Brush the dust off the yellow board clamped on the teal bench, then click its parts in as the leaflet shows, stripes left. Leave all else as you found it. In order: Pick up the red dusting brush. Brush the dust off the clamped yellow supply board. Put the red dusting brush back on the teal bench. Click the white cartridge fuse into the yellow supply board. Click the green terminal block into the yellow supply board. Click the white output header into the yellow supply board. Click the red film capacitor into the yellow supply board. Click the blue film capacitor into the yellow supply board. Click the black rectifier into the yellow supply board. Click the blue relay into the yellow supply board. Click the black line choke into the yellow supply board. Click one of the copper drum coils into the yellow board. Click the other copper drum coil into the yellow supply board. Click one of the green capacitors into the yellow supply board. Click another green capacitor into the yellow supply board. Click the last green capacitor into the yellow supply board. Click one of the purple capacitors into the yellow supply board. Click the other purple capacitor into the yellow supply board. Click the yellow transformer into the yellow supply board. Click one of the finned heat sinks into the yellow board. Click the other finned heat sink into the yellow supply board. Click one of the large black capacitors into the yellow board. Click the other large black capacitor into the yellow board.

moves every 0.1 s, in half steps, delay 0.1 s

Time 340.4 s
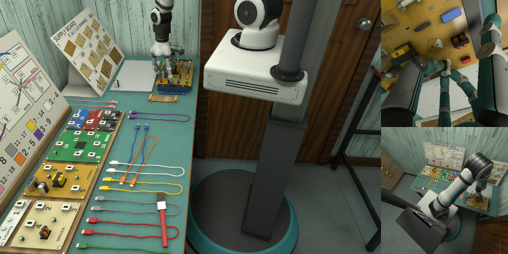C539 R469655546498600499401498486016t500484645i595469643m510513646r491513646l411471645e504502516

hold
hold
R502498499
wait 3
Rt500518489m490486490r510486490
Rt500508496i502499499m496494496r504494496
Rt500499500i501500500m500500501r500500501
Rm500501500r500501500
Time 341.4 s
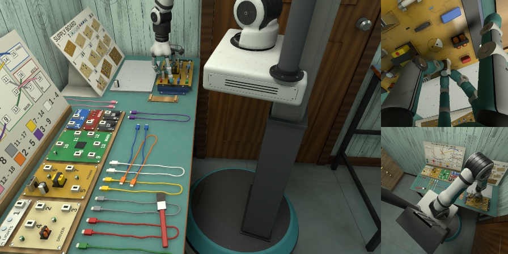C539 R469655546498600499401498485019t500482646i595469643m510514647r490514647l411471645e504501516

hold
Rt500500499m500500499r500500499
Rt500498500i504498497m502502500r498502500l496499498
Rt500498500m502502500r498503500
Rt500498500l496499498
R503482501t500499500i509497494r499501500l491497495
R500462500500502500500i514496490l488496493
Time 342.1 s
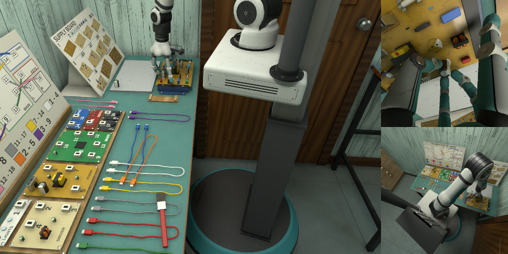C539 R469655546498600499401498485025t500480646i594469644m512516646r488517646l407470643e505501515

R485454495500506500500t500499501i511497492m500501500l488496492
R463456489500510500500l489496492
R428472481500516500500i505498495r500501500l491497493
R396490471499524498500i507498494l493498495
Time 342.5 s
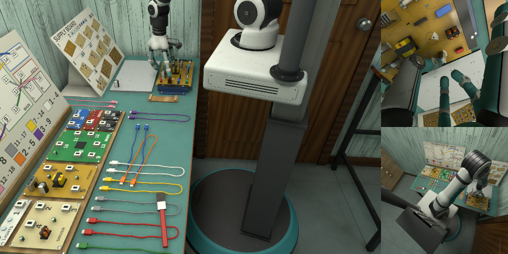C539 R463646544498600499400498491026t500479647i606466635m512517646r488517646l392465634e505497510

R379498466501530497500
R371498464502532499500
R373498464501532502500l499500499
R379500466500530500500l498499498
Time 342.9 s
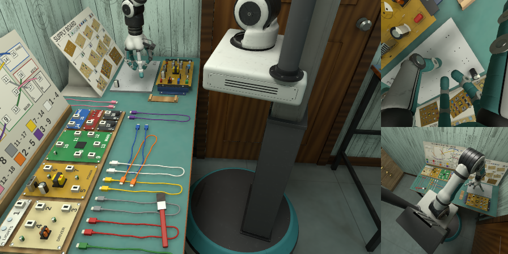C539 R436645537500600500401500514027t500479647i613464630m512517646r488518646l389464631e492506504

R405512474500524500500
R434528484501516502500
R467540492499508503500l499500499
R491544496
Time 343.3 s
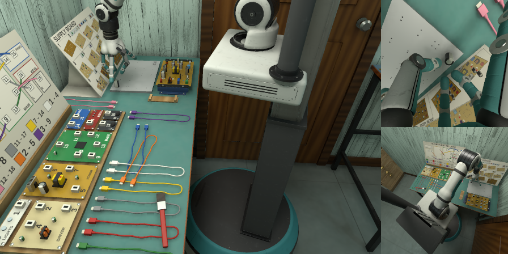C539 R417650532500600501404500529027t500479647i613464629m512517646r488518646l387463629e482516503

R503530501
R504510502
hold
hold
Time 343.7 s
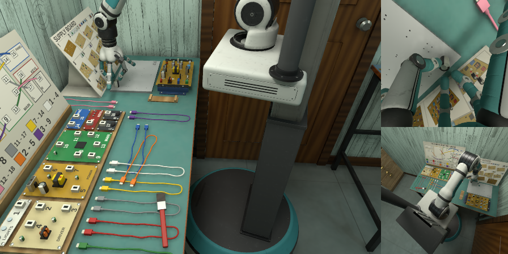C539 R416655531500600500404500529027t500479647i613464630m512517646r488518646l387463629e481518503

hold
R501508502
R501516502
R503520501
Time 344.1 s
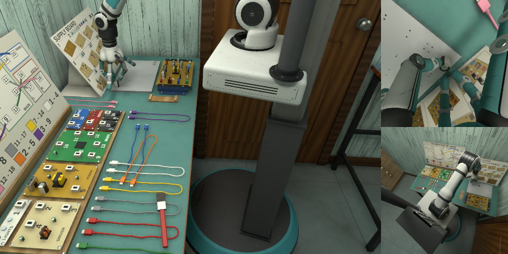C539 R416657532500600500404500529027t500479647i613464630m512517646r488518646l387463629e480520504

R503516501500502500500
R503510501
R500502500500500500500
R500498500
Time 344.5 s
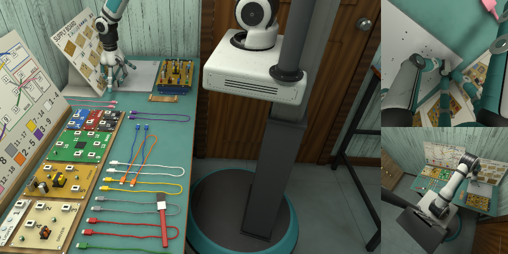C539 R416660532500600500405500530027t500479647i613464630m512517646r488518646l387463629e479521504

hold
R503498501t500502500m499499500r500499500
Rt500505500m497496500r502496500
Rt500505500
Rt500505500m497496500r503496500
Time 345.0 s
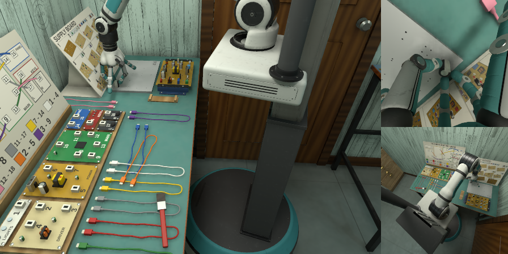C539 R416660532500600500405500530022t500482647i613464630m511516647r489516646l387463629e479521504

Rt500501500m500499500r503496500
Rt500505497m497496497r502497498l501500501
Rt500514492i498500502m493489493r507491494l503501503
Rt500522486i494501505m488484489r510486489l506502505
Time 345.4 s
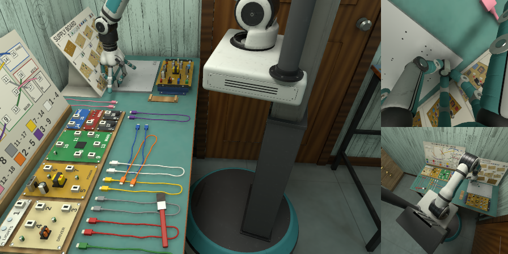C539 R416660532500600500405500530018t500483647i613464630m510514647r490514647l387463629e479521504

R503494501t500523485i493502506m488483488r512484488l507502506
R503478501i494502505l506502505
R503456501i494502505l506502505
R508432502i494502505l506502505
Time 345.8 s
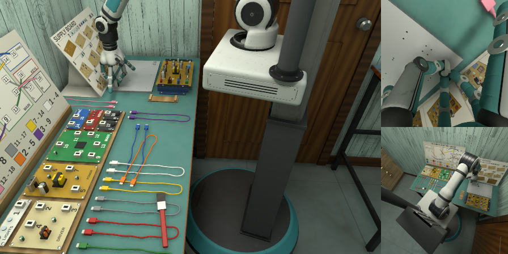C539 R416657532500600500405500530016t500485646i606466636m509514646r490513646l395466636e481518503

R521418504i494502504l506502504
R556430511t500521486i497501502l503501502
R593452519i498501501l502500501
R618476525i497501502l503501502
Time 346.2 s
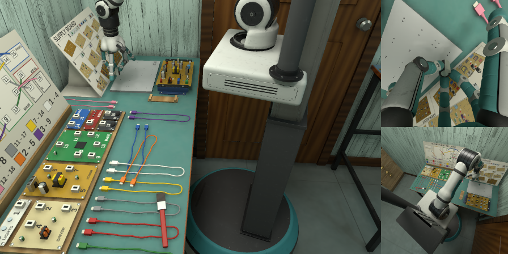C539 R425642533500600500405500530016t500485646i599468640m509514646r490513646l401468640e491505502

R629490527500502500500
R632498530i496501502r512484488l503501502
R631500528
R630504526499502498500
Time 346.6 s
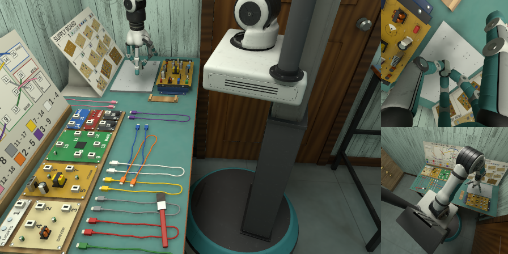C539 R452640539499600500405499531016t500485646i595469642m509514646r490513646l404469642e505495505

R622512524i497501501m489483488
R601532521i496501502
R575550516
R543554509i497501502
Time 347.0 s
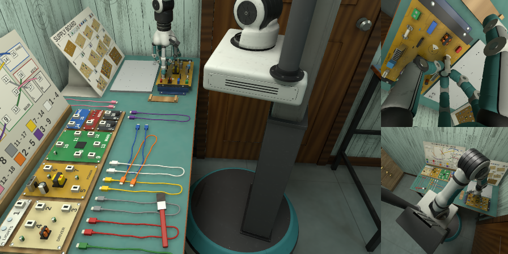C539 R476645544499600500405499532016t500485646i592470644m509514646r490513646l404469642e512494512

R518544503
R504526500
hold
hold
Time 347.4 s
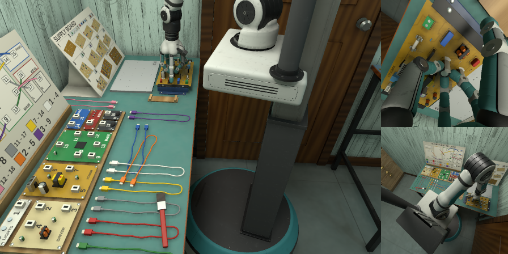C539 R480654545500600500405500532016t500485646i590471645m509514646r490513646l404469643e509498516

hold
hold
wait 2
R502500499501498502500
R503500498500494504500
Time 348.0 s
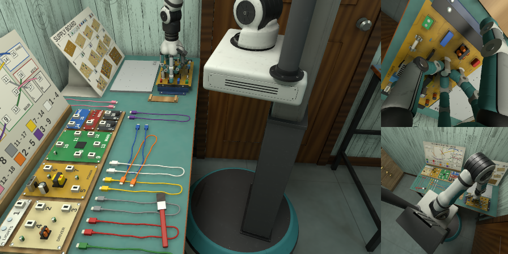C539 R480653545500600500405500531016t500485646i589471646m509514646r490513646l404469643e509498515

R503502498
R502504499
R502504499
R502502499
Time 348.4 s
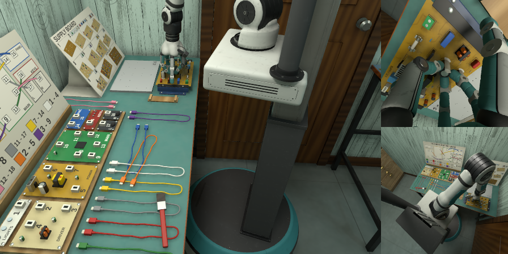C539 R480654545498600500404498529016t500485646i589471646m509514646r490513646l404469643e509498516

hold
R502500499
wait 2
R502504499
R502510499
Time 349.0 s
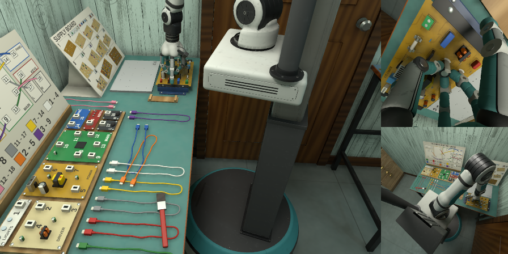C539 R480655545498600500404498529016t500485646i589471646m509514646r490513646l404469643e509499516

R502514499
R502516499
hold
R502512499
R502506499
R502500499
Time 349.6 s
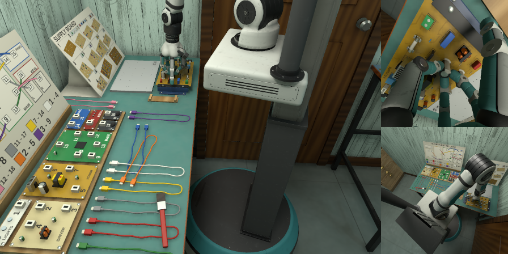C539 R480655545498600500404498529016t500485646i589471646m509513646r491513646l404469643e509499517

R502500499
hold
hold
R502498499
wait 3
Rt500513492m493489493r507490493
Rt500502499m499498499r501498499
Rt500499500m500501500r500501500
hold
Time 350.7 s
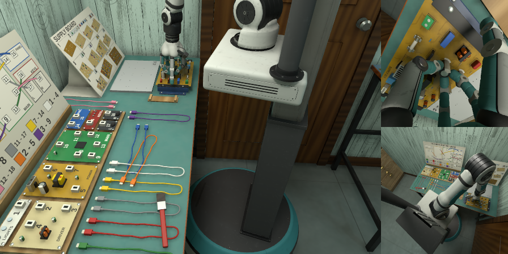C539 R480655545498600500404498529020t500483646i589471646m510515647r489515646l404469643e509499516

Rm500500499r500501500
Rt500500499m501500499
Rt500498499m502502499r499502499
Rm502502500
Rt500498500m501501500
Ri508498496l494498496
R502494499t500499501i513496492m500500501r499501501l491497493
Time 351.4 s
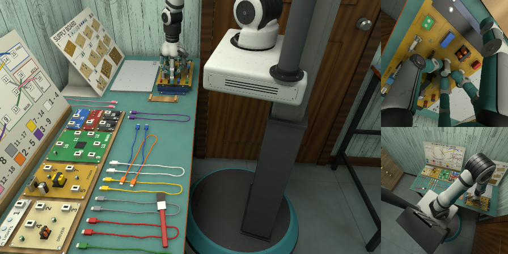C539 R480655545498600500404498529024t500480645i590471645m512517646r488516645l404469642e509499516

R503480501t500499501i513496492m501501501l491497493
R505460504t500499501i511496492l491497493
R511436510i511497492l491497493
R519422519500502500500i509497492l493498494
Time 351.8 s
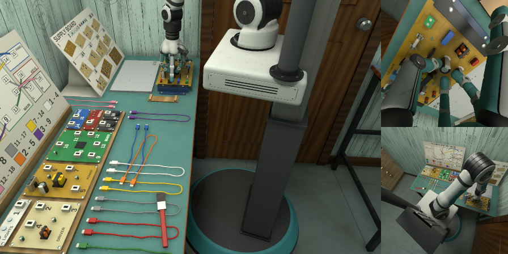C539 R480649546498600500404498529027t500479647i605466636m512517647r488517646l393465634e514493512

R527420533501504497500
R531430535500504496500
R524450528l497499497
R516470518499502498500i501500499
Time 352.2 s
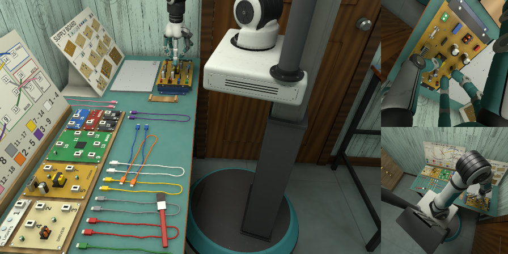C539 R486633552499600500405499531027t500479647i612464630m513518647r487517646l390464632e523486507

hold
R501496502
hold
hold
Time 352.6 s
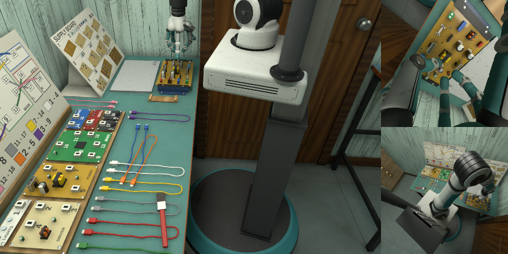C539 R487631554500600500405500532027t500479647i613464629m513518647r487517646l389464631e524486507

hold
hold
hold
R502500499
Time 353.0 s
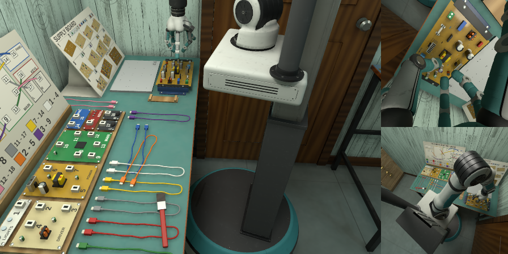C539 R487631554500600500405500532027t500479647i613464629m513518647r487517646l389464631e524486507

hold
hold
hold
hold
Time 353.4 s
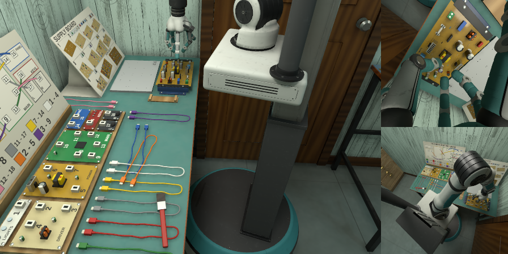C539 R487631554500600500405500532027t500479647i613464629m513518647r487517646l389464631e524486507

done
